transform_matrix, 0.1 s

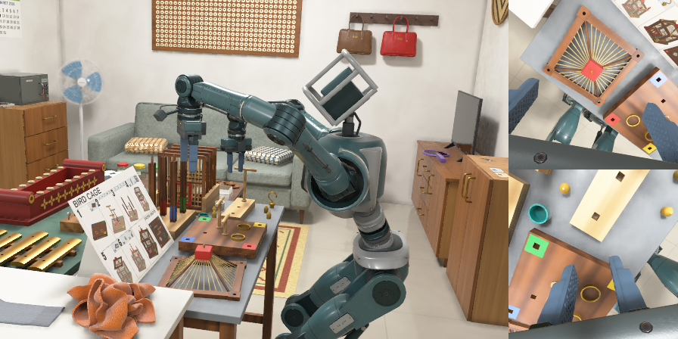R 435 -197 220, 0 0 -100, -75 -66 0, 34. L 460 330 362, 0 0 -100, 48 -88 0, 110. Base. Camera 55 1657 689, 16 -96 -24, -98 -17 5
right matrix: 0.658 -0.753 0.001 0.435 -0.753 -0.658 0.001 -0.197 0.000 -0.001 -1.000 0.220; gripper: 0.034
left matrix: 0.877 0.480 0.002 0.460 0.480 -0.877 0.000 0.330 0.002 0.001 -1.000 0.362; gripper: 0.110
base: 0.000 0.000 0.000

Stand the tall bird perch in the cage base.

right matrix: 0.773 -0.635 0.001 0.430 -0.635 -0.773 0.002 -0.238 0.000 -0.002 -1.000 0.220
left matrix: 0.877 0.480 0.003 0.460 0.480 -0.877 0.001 0.330 0.003 0.001 -1.000 0.362
